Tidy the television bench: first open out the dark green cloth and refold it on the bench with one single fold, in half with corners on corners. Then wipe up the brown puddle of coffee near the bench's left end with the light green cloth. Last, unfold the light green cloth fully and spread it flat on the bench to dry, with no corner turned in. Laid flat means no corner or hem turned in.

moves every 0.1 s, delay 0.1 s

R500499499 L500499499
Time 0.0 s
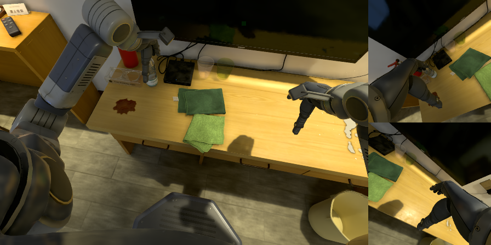C560 R576610321500600500519500598096t515488623i521606624m504606625r487607622l472604602e608606245 L473603360500600500481500402096t515512623i521394624m504394625r487393622l472396602e412597304

R500502499 L500502499
R500508499e500508500 L500508499e500508500
R500515499e501516501 L499515499e500516501
R500521500e500522500 L499521500e500522500
R499526500e497525497 L500526500e500525497
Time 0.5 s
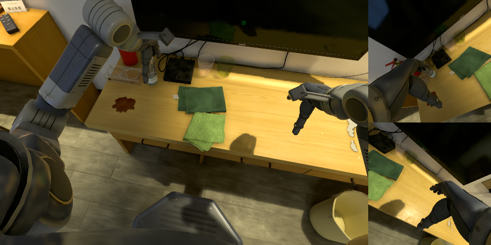C560 R577611321500600500519500598096t515488623i521606624m504606625r487607622l472604602e608606245 L473603360500600500481500402096t515512623i521394624m504394625r487393622l472396602e412597304

R499524499e498523498 L500524499e500523498
R500520499e500521500 L500520499e500521500
R500519499e500520501 L500519499e500520500
R500519499e500520501 L500519499e500520500
R500518499e501519501 L500518499e500519501
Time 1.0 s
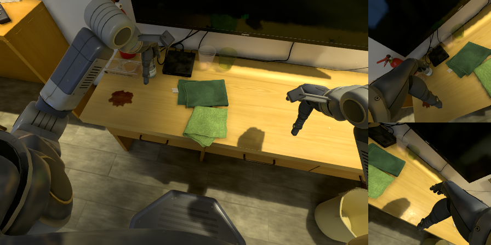C560 R577612321500600500519500598096t515488623i521606624m504606625r487607622l472604602e607607244 L473604360500600500481500402096t515512623i521394624m504394625r487393622l472396602e412598303

R499517499e501518502 L500517499e500519501
R499514500e503516504 L500513499e500516503
R500507500e503509504 L500506499e500509503
hold
hold
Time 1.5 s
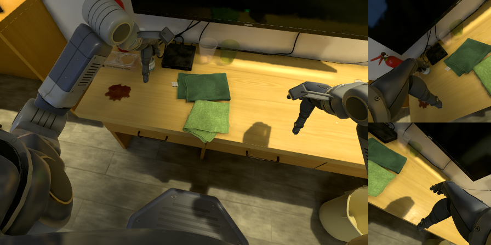C560 R576610321500600500519500598096t515488623i521606624m504606625r487607622l472604602e608606245 L473602359500600500481500402096t515512623i521394624m504394625r487393622l472396602e412597304

hold
L499501500
R501500499500499500500t500502501i500498501m500498500r500498500l500498501 L500501500
R509502498500491500500t500503501m500499500r500495500l500497502 L511508504500493500500
R520504496500482500500t500512503i500494502m500497501r500495500l500497502 L525518509500484500500
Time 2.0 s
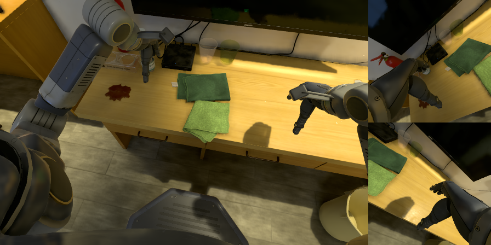C560 R577611321500600500517500599096t515489623i521605625m504605625r487605622l472603603e608607245 L473603360500600500482500402096t515512623i521394624m504394625r487393622l472396602e412598304

R527505495500477500500t500507501i500494501m500495500r500496500 L532523512500480500500
R528504495500475500500t500506500i500493500m500493500r500493500l500496502 L533523513501479500500
R527504495500475500500t500506499i500491499m500489499r500495500l501492504 L532523513501479500500
R527504496501475500500t500504499i500496499m500488500r500494500l501491504 L532523512500480500500
R527504496501475500500t500508500i500496500m500489500r500490500l500492503 L532523512500480500500e539496513
